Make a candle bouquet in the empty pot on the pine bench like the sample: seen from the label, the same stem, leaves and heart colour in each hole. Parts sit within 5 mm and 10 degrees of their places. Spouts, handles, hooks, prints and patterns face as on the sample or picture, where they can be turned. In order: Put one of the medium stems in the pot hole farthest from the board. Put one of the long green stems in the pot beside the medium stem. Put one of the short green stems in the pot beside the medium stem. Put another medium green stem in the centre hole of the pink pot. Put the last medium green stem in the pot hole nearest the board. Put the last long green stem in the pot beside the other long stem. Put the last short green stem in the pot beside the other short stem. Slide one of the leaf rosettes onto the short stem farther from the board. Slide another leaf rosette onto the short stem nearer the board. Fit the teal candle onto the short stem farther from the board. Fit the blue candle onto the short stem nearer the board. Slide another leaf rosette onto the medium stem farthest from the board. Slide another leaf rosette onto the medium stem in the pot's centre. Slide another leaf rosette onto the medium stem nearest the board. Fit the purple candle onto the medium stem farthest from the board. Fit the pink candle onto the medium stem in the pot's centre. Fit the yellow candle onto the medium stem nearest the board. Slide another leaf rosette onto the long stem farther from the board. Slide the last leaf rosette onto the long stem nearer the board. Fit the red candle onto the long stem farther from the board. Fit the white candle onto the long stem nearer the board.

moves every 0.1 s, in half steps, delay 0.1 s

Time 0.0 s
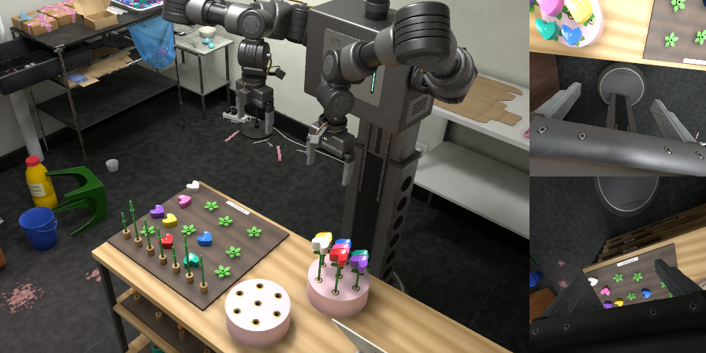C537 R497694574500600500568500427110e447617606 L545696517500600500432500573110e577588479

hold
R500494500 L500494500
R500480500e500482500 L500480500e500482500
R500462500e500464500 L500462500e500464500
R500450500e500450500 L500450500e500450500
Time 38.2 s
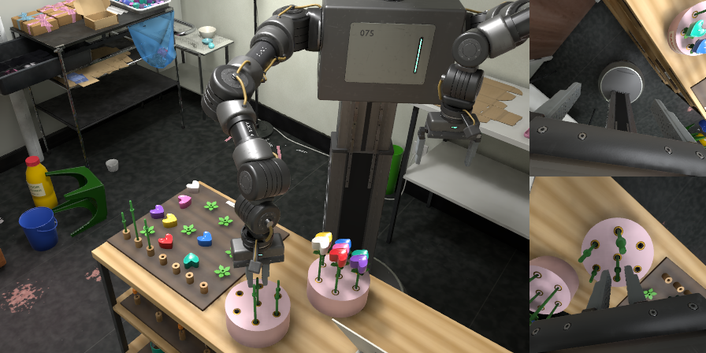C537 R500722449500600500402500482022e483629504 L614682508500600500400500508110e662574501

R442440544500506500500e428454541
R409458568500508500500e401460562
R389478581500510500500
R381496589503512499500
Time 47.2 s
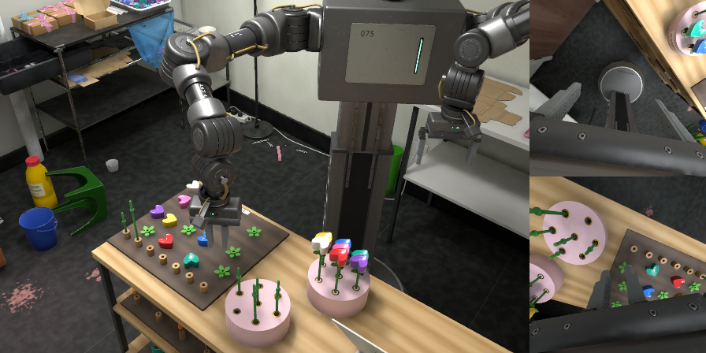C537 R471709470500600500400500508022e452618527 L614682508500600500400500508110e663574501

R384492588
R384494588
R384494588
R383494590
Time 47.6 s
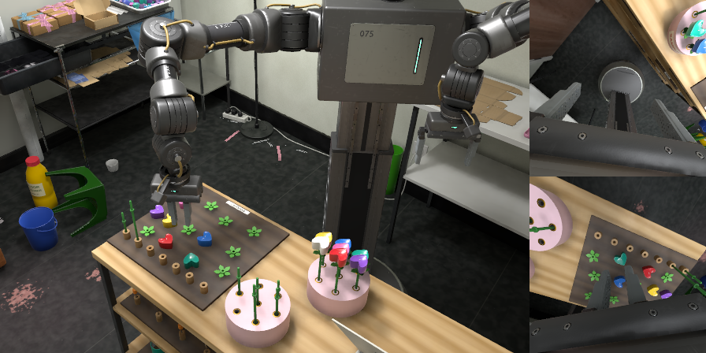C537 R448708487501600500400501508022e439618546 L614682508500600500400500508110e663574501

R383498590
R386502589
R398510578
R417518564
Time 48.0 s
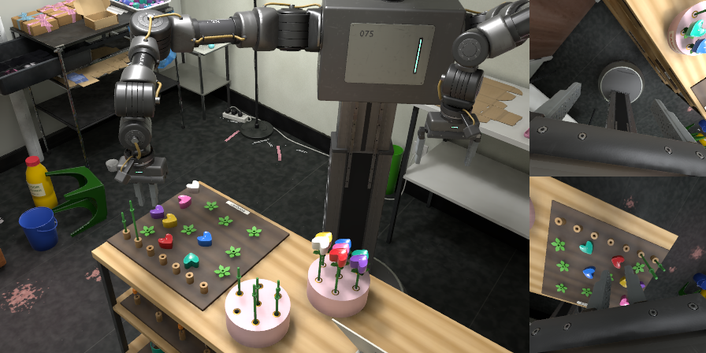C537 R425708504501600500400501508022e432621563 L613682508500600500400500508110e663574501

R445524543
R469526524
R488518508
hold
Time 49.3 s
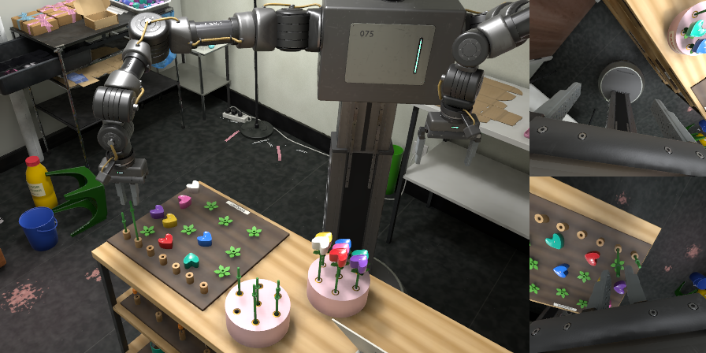C537 R415719512500600500400500508022e431626565 L614682508500600500400500508110e663574501

R502516501
R502504501
hold
hold
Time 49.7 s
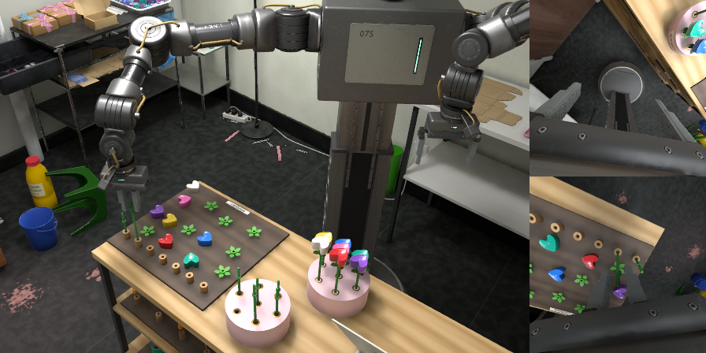C537 R415722512500600500400500508022e431627565 L614682508500600500400500508110e663574501

R500500500500500500484
hold
hold
hold
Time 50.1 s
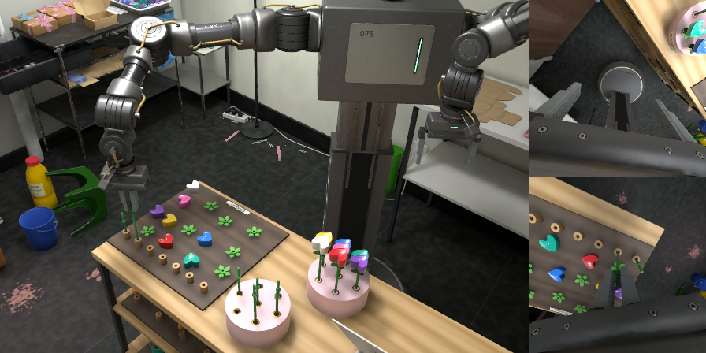C537 R415722512500600500400500508005e431627565 L614682508500600500400500508110e663574501

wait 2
R500490500
R500478500
R500460500
R505448498
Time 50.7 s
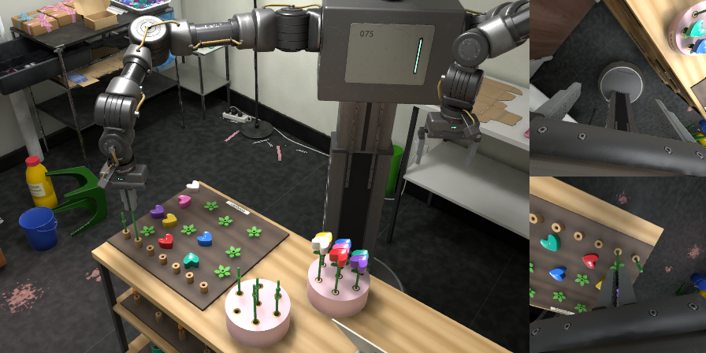C537 R415720512500600500400500508005e431626566 L614682508500600500400500508110e663574501

R523434479
R547432456
R573444428
R590462413
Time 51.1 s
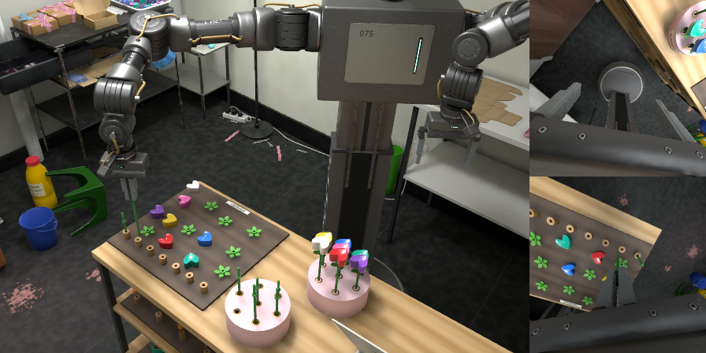C537 R419709508500600499400501508005e431622565 L613682508500600500400500508110e663574501

R600478404e538466409
R602486404e543470405
R601488406e550478404
R602490404e558486402
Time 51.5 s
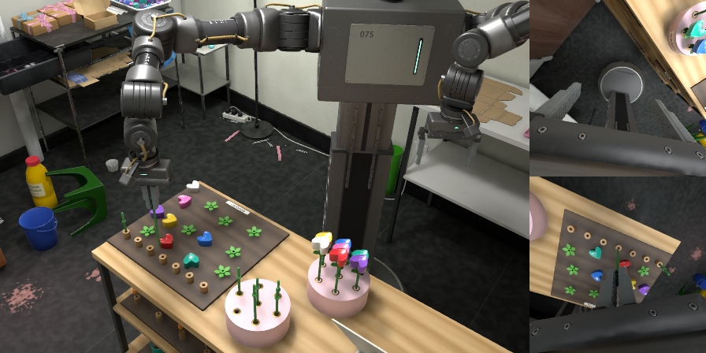C537 R437703491500600500400500508005e438617549 L614682508500600500400500508110e663574501

R602492404
R601490402
R603490401
R602494404
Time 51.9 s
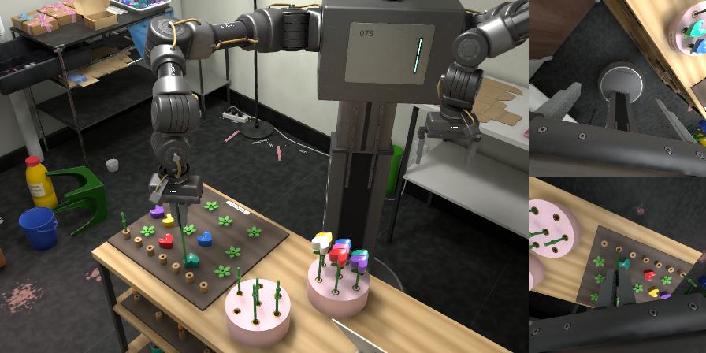C537 R460701470500600500400500508005e454615525 L614682508500600500400500508110e662574501

R602496404
R598500407
R586508418
R571516433
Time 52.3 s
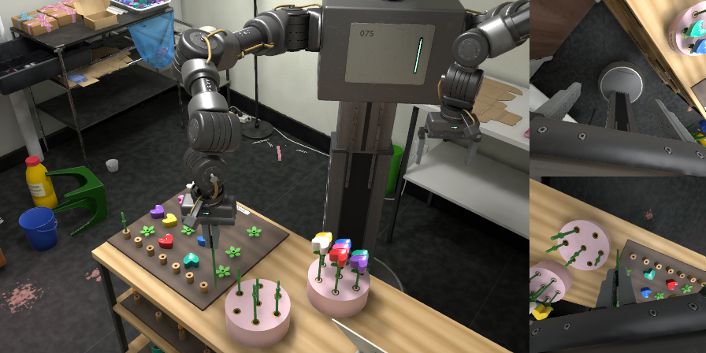C537 R479701451501600500400501508005e475617508 L614682508500600500400500508110e662574501

R545522455
R524524477
R505516493
R500508500
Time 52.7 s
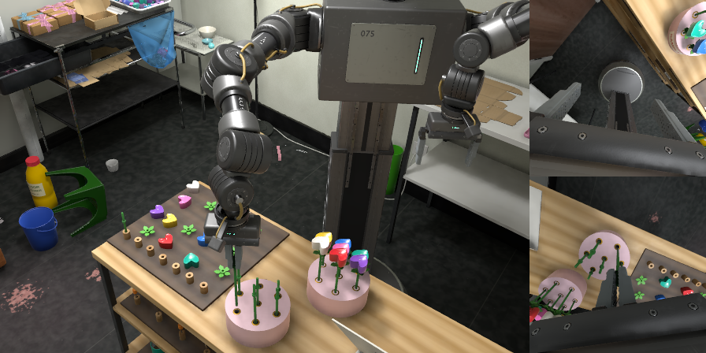C537 R488705443500600500400500508005e485621503 L614682508500600500400500508110e663574501

hold
hold
hold
hold
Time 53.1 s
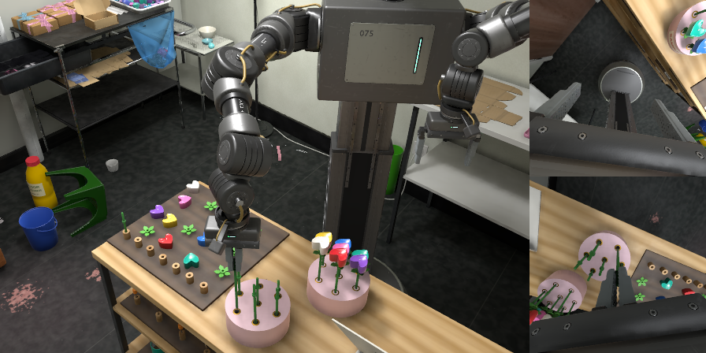C537 R488706443501600500400501508005e485621503 L614682508500600500400500508110e663574501

R501506498499500502500
R501514498
R501522498
R500528500
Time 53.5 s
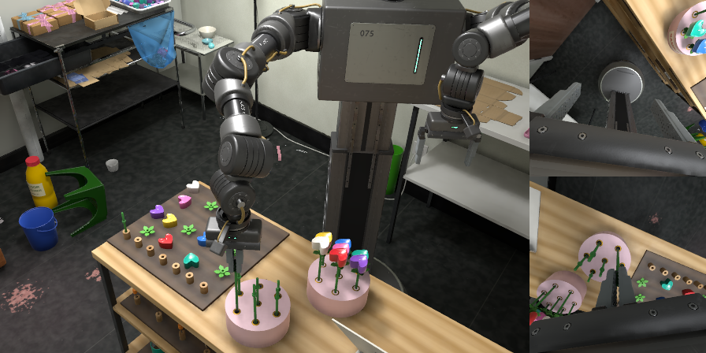C537 R488707443500600500400500508005e486622502 L614682508500600500400500508110e663574501

R500540500
R500550500
R500544500
R499530502
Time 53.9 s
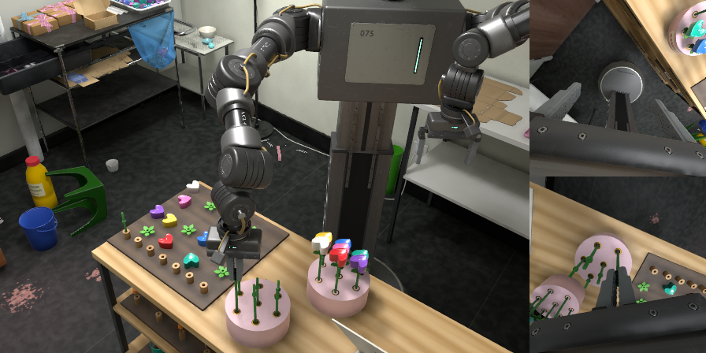C537 R488715443500600500400500508005e487628502 L614682508500600500400500508110e663574501

R500514500
hold
hold
hold
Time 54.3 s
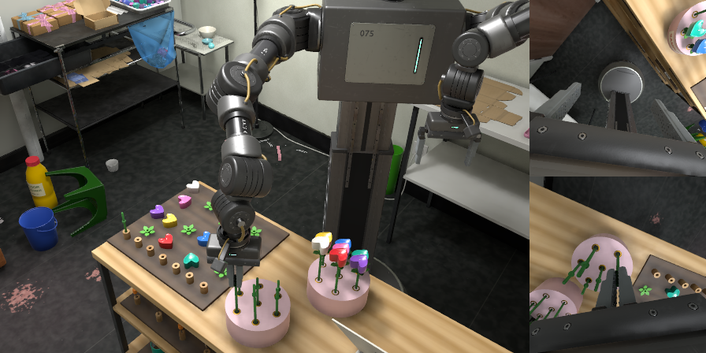C537 R488718443500600500400500508005e487629502 L614682508500600500400500508110e663574501

hold
R500500500501500498517
hold
hold
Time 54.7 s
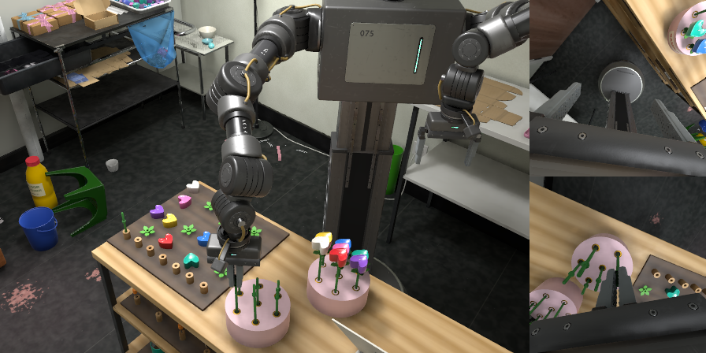C537 R488718443500600500400500508010e487629502 L614682508500600500400500508110e663574501

hold
hold
hold
R500500500
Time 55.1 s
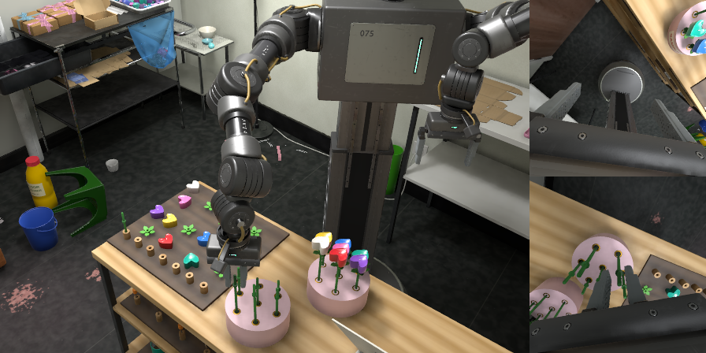C537 R488718443500600500400500508022e487629502 L614682508500600500400500508110e663574501

hold
hold
hold
R500490500
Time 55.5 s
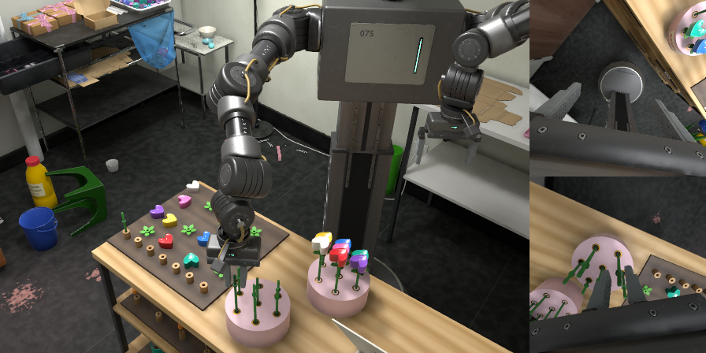C537 R488718443500600500400500508022e487629502 L614682508500600500400500508110e663574501

R500480500
R500462500
R498450506
R479442522500502500500
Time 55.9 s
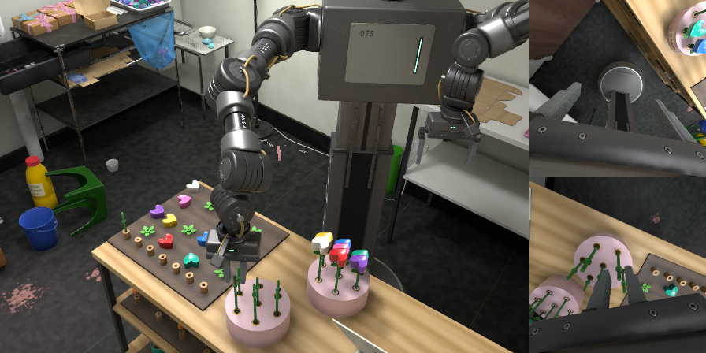C537 R488712443500600500400500508022e486625502 L614682508500600500400500508110e663574501

R452448546500508500500
R422470573500514500500
R405494590500516500500e384482577
R395514599500518500500e387498585
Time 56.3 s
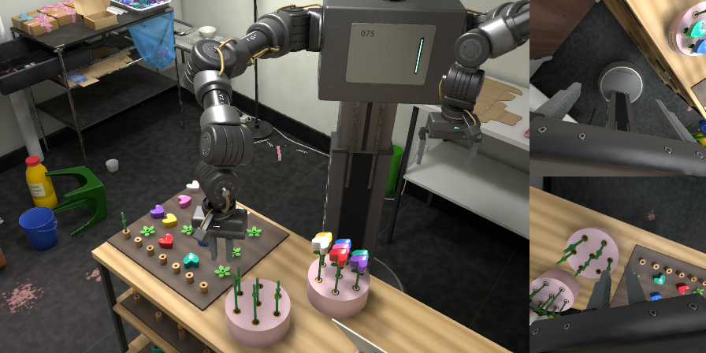C537 R475705455500600500401500516022e467619513 L614682508500600500400500508110e663574501

R398522597500520500500e399506587
R400526596501520498500e409510591
R402526597500518500500
R399526598502518501500
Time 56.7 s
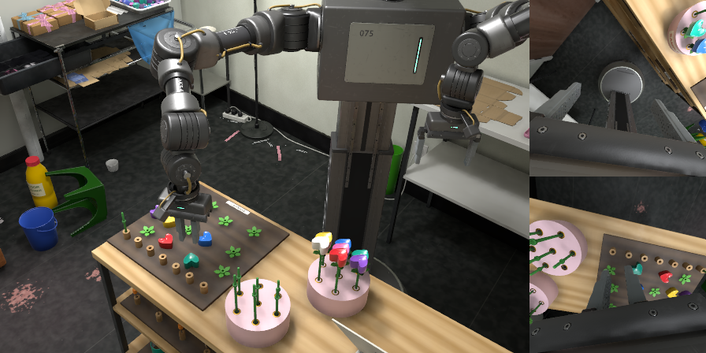C537 R455710474500600499404500528022e448620531 L614682508500600500400500508110e663574501

R400526596502518501500
R398528597500520500500
R398528596500520500500
R398528596500518500500
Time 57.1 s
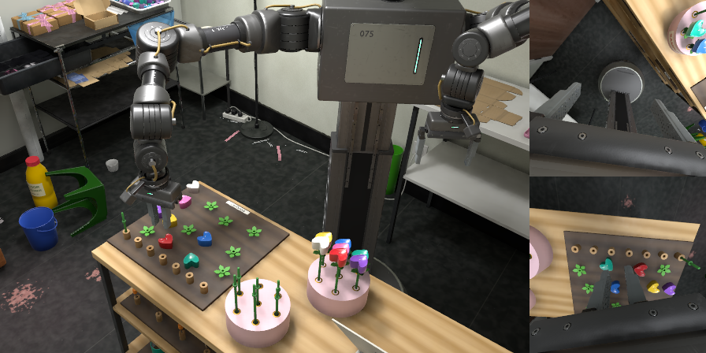C537 R438715490500600500408500539022e439623544 L614682508500600500400500508110e663574501

R401526594500518500500
R400530596500520500500
R404534591500518500500
R417540581502514501500
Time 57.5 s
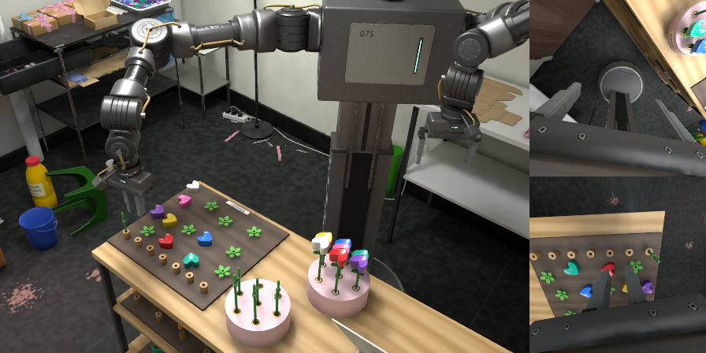C537 R415722511500600500414501552022e431628564 L614682508500600500400500508110e663574501

R432542564502512501500
R456538541
R477530521499504502500
R493518508
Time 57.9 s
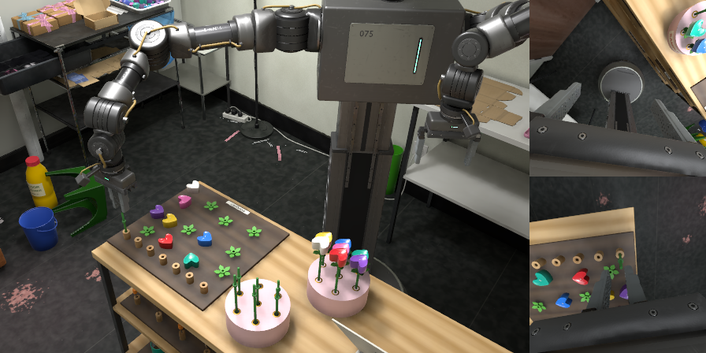C537 R405729520500600500417500556022e430631568 L613682508500600500400500508110e663574501

hold
hold
hold
R500514500
R500530500
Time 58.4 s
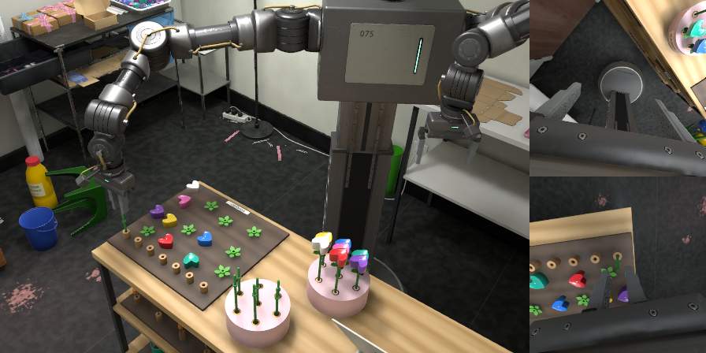C537 R405730520500600500418500557022e430632568 L614682508500600500400500508110e663574501

R502544501
R501544498e506512479
R500532500
R500516500
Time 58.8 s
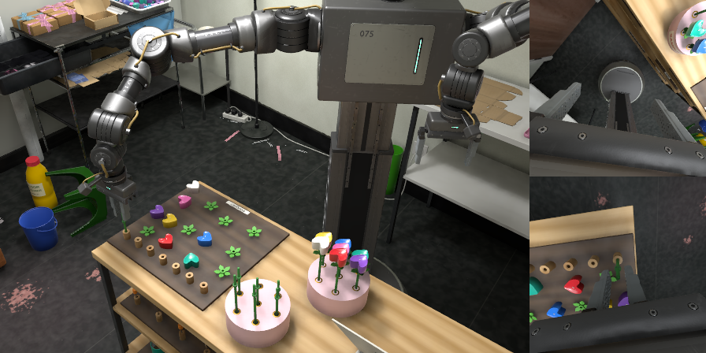C537 R405738520500600500418500557022e431634565 L614682508500600500400500508110e663574501

hold
hold
R500500500
R500500500500500500484
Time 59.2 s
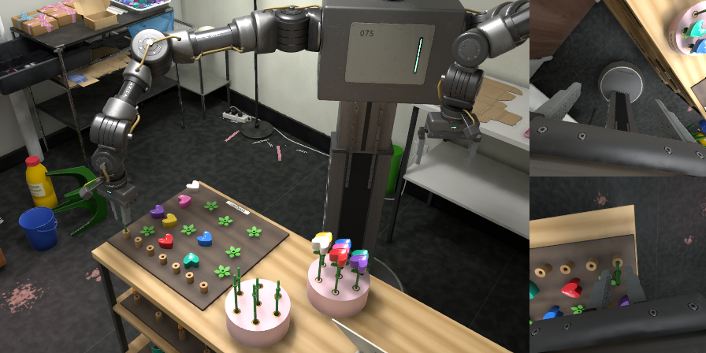C537 R405740520500600500418500557022e431634564 L614682508500600500400500508110e662574501

hold
hold
hold
hold
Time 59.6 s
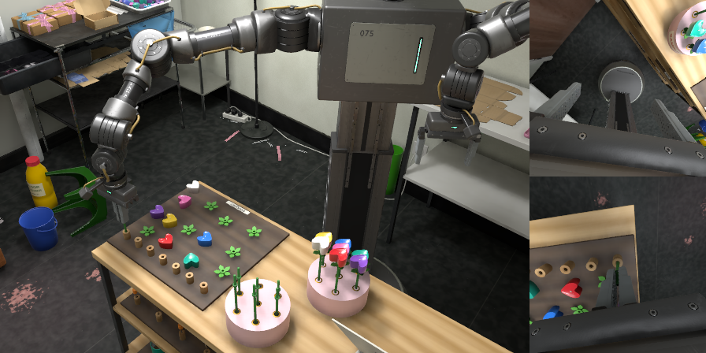C537 R405740520500600500418500557006e431635564 L614682508500600500400500508110e662574501

hold
R500490500
R500480500
R502462501
R507448498
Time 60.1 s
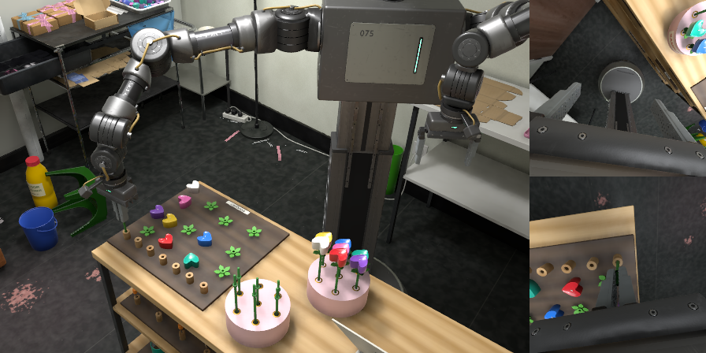C537 R405737520500600500418500557006e431633566 L614682508500600500400500508110e662574501

R528434483500502500500
R554432467500504500500
R585444447500506500500
R604462438501508498500
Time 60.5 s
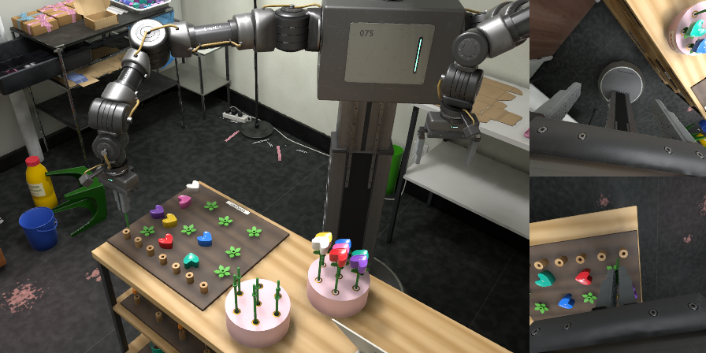C537 R410726517500600499418500558005e430629569 L613682508500600500400500508110e662574501

R616478429501510498500
R617486426501510498500e519488434
R618492428500510500500e525486426
R618492428500508500500
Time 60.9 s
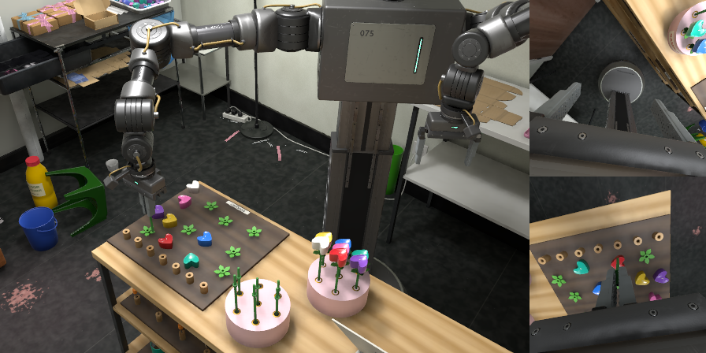C537 R434721503500600500423500563005e434626556 L614682508500600500400500508110e662574501

R618492430500508500500
R618492428500510500500
R618492428501510498500
R618492428499510497500
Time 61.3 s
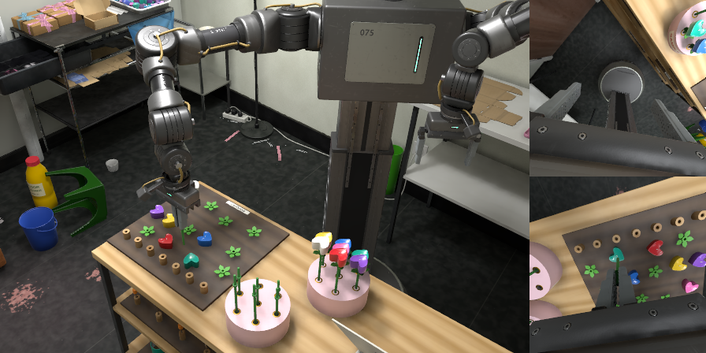C537 R457719489499600500427500568005e442626539 L614682508500600500400500508110e662574501

R618492428498510499500e567494412
R618494428500510500500
R616496429500508500500
R615500431500508500500
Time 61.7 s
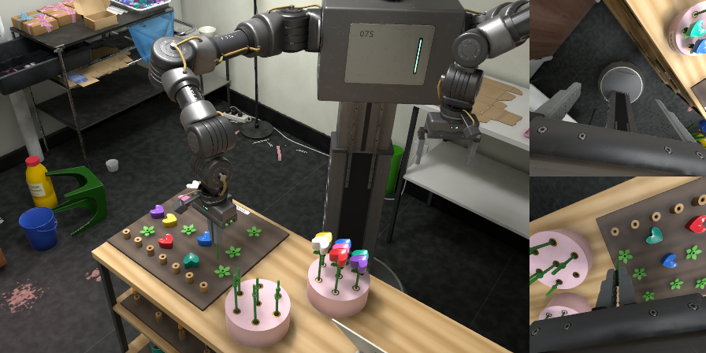C537 R480718475500600500431500573005e456626522 L614682508500600500400500508110e663574502

R601510439498508499500
R582518450498506499500
R552524467
R528524483500502500500
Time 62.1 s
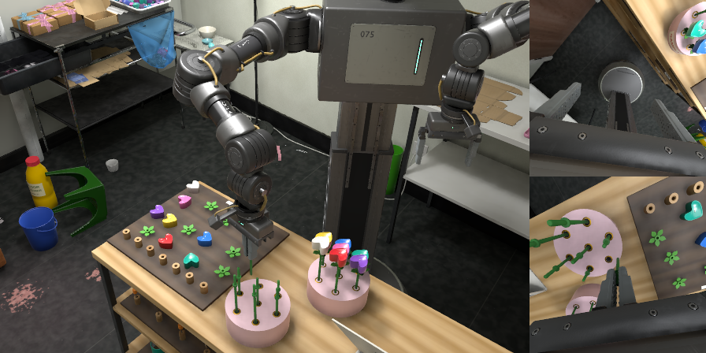C537 R499720464500600500435500576005e470629511 L614682508500600500400500508110e663574502

R508516495
hold
hold
hold
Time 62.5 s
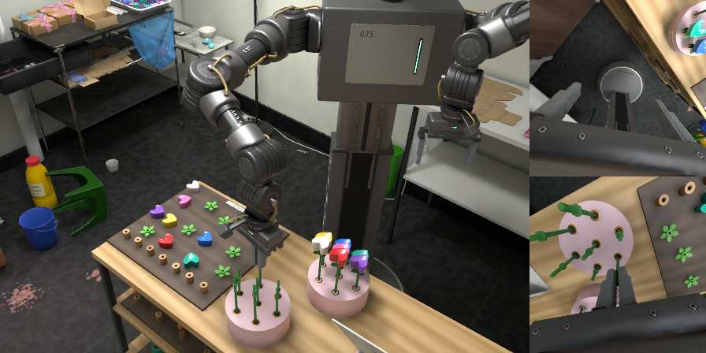C537 R501723462500600500435500576005e471630510 L614682508500600500400500508110e663574502

hold
R500506500
R499514502
R499524502
R500530500
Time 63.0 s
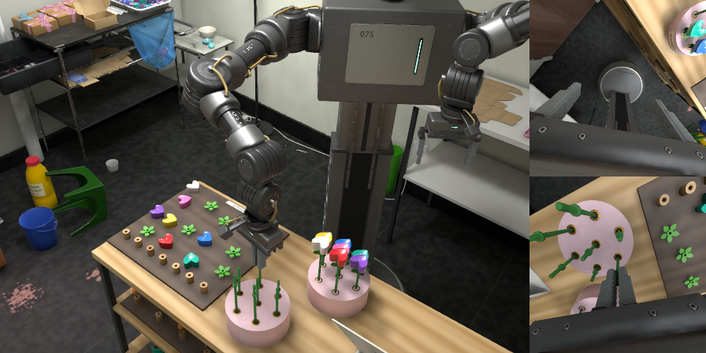C537 R501724462500600500435500576005e472632510 L614682508500600500400500508110e663574502

R500540500
R500548500
R499544502
R500530500
